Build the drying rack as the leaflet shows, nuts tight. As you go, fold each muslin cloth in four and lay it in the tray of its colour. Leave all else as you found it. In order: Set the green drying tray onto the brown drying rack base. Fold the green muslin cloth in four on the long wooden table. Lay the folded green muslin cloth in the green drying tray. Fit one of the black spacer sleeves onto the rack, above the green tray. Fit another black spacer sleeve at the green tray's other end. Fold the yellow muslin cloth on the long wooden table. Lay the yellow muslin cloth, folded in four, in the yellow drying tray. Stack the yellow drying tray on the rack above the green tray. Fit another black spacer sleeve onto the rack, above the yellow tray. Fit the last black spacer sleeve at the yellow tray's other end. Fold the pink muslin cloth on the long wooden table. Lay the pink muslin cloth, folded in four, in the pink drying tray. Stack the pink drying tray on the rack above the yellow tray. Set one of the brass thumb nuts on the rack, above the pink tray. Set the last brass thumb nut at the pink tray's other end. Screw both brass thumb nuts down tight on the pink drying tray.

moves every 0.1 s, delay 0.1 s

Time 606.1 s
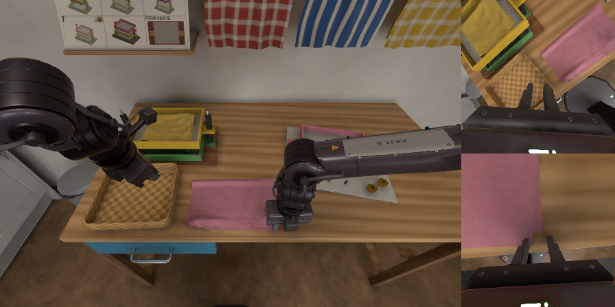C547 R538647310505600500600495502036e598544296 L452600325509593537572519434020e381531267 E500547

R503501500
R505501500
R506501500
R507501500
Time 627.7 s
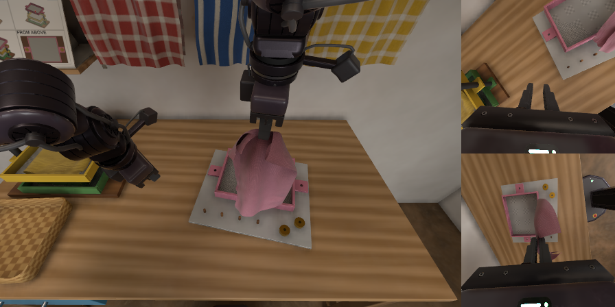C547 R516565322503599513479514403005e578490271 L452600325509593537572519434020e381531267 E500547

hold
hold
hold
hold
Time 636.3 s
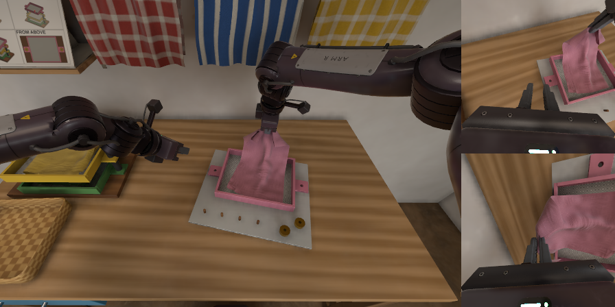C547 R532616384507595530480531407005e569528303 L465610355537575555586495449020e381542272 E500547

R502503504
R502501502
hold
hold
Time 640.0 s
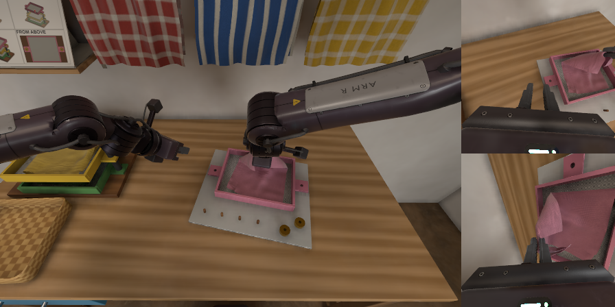C547 R526615359514576563484565425005e576521299 L465610356537575555586495449020e381542272 E500547

R498508484507500499500
R497509484507500499500
R498509485507500498500
R498510486507500498500
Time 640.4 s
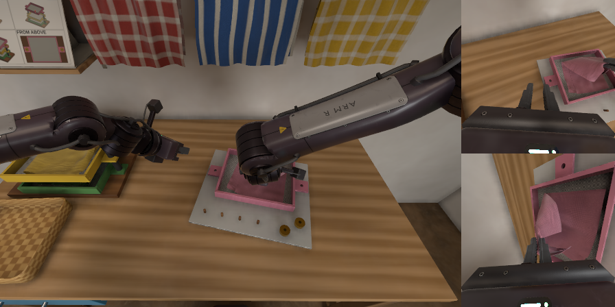C547 R524619352515569571485573433005e570522301 L465610356537575555586495449020e381542272 E500547

R498511486507501498500e474510507
R498510486507500499500e468506504
R499508487506500499500e467503501
R499506490505500499500e470500499
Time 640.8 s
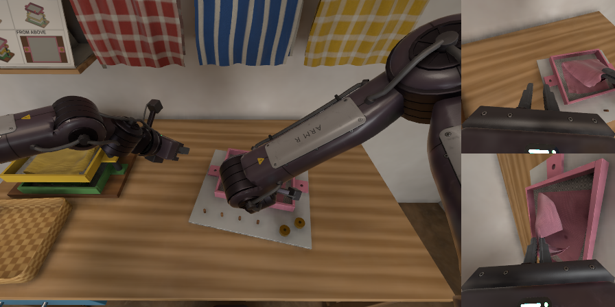C547 R523624346517561578487580441005e558526303 L465610356537575555586495449020e381542272 E500547

R500505493503500499500e478503499
R501502496e489502499
hold
hold
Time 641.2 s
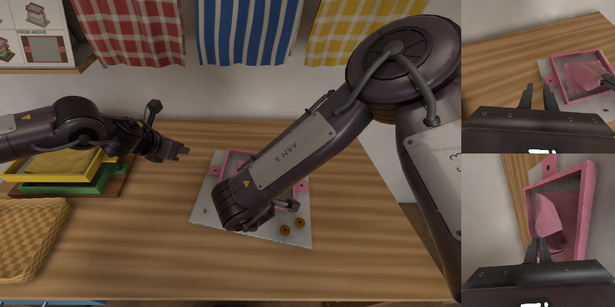C547 R523626344518556581488583445005e548526303 L465610356537575555586495449020e381542272 E500547

hold
hold
hold
R501499499498500501500 L502499497
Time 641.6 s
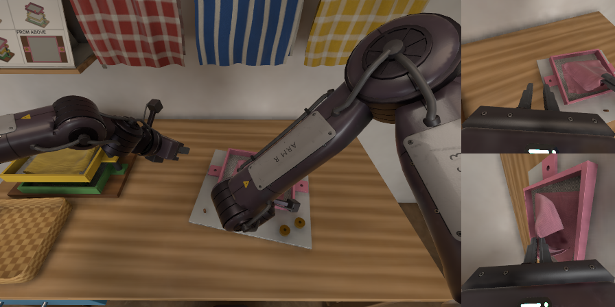C547 R522626344518556581488583445005e548526303 L465610356537575555586495449020e381542272 E500547

R501500499495500501500 L503499496501500499497
R501500499492500502500 L504499496502499499500
R501499499490500502500 L504500495
R501499500489500503500 L505500494501499500500
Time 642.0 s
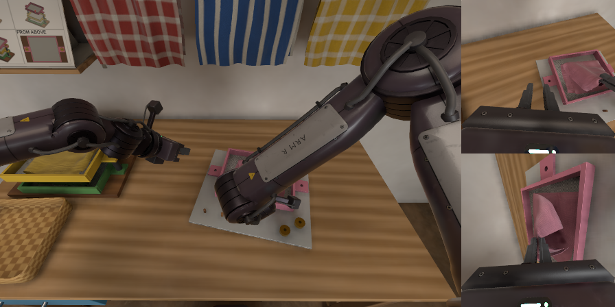C547 R523626344517562576487578439005e553524303 L466610355537573557586495450020e381543271 E500547

R501500500487500503500 L506499493502499499500
R501499500487500503500 L506499493502499499497
R500498499487500503500 L505499493502498499495
R500499499487500503500 L505500494502498499500
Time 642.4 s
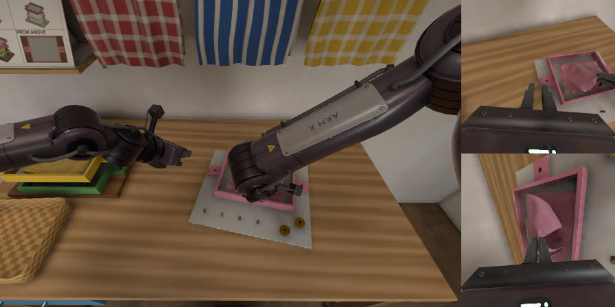C547 R523626344514576563484565426005e565521301 L468610352537572559587495451014e380543271 E500547

R500499499487500504500 L506500493502499499500
R501498499487500504500e515498496 L506500493502499500500
R501498499487500503500 L506499493502499500497
R501498499487500503500 L508500491503498499500
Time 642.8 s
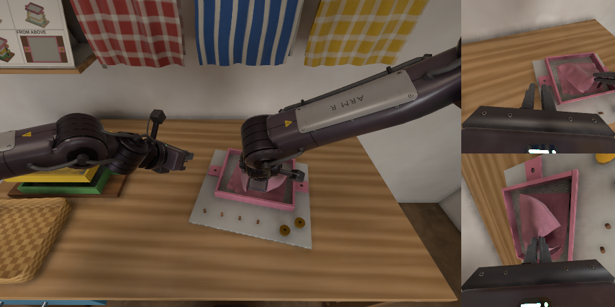C547 R522626344510588547481548414004e573520299 L470610350537570562588495453012e380544271 E500547

R501499499486500503500 L511501489503497498500
R502499499486500503500 L514502487503497499500
R501499500487500503500 L516502486504497499500
R501499500487500503500 L517502485505497499500
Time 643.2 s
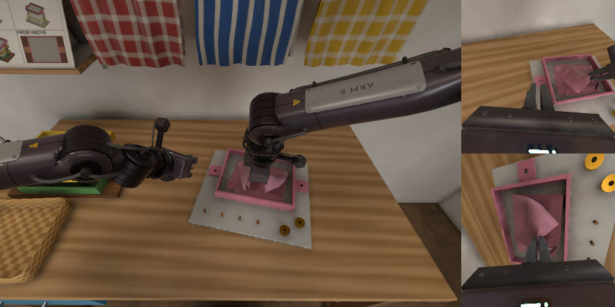C547 R522625344507595530480531407004e577521299 L473611346536567565589496456008e381545272 E500547

R501499499487500503500 L517502485505497499503
R501499499487500503500 L517502485504497498503
R501499500487500503500 L516502485504496498492
R501498500487500503500 L516502485505496499500e514503518
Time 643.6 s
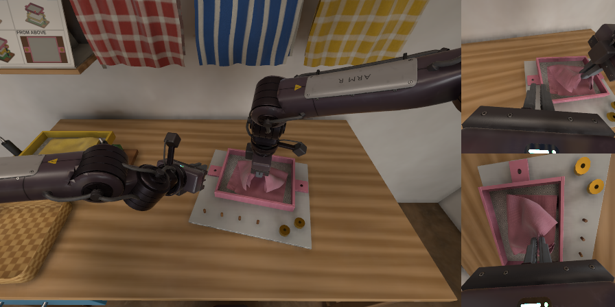C547 R522625344502600508479508403004e576523300 L481612340534561572592497460008e384547277 E500547

R501498499487500502500 L517503485505497499500e516502520
R501499499489500502500e486503505 L519505487505497499500e520507522
R501499499492500502500 L522506488504496499500e526513526
R501498499494501501500 L525507489504496499500e530519527
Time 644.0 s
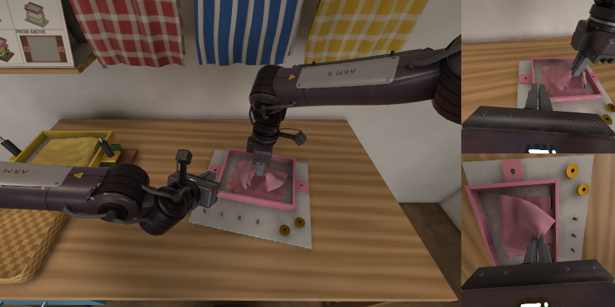C547 R522624345498600491479490403004e572525301 L487613334531555577593497464003e390549285 E500547

R501499499496500501500 L527509490505496500500e532527524
R500499499497500501500 L527510490505496500500e533532520
R500499499497500501500 L528510490504496500500e534531517
R500499499497500501500 L528509490504496500500e534527515
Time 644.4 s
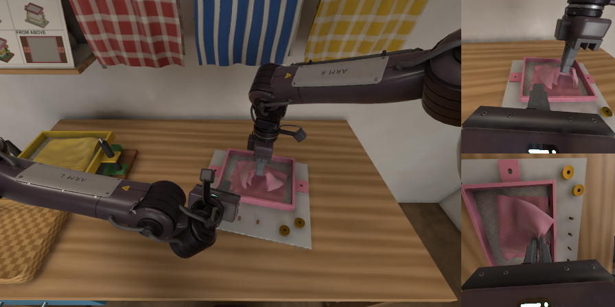C547 R522624345496598482479481404004e570526302 L499618329526549583596499471000e404561296 E500547

R500499499497500501500 L527509490505496499500e537520513
R501500499497500500500 L525509490505497499500e536516511
R501499499497500500500 L522508492504497500500e532514507
L517506493503497500500
